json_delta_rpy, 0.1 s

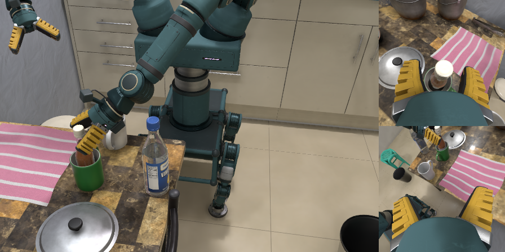R 437 -402 270, 52 52 -68, 62 -77 -11, 87. L 701 -189 162, 41 -70 -58, -86 -51 0, 69. Camera 1387 191 780, -78 -11 -62, -15 99 1

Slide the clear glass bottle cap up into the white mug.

{"left": {"grip": 0.78}}
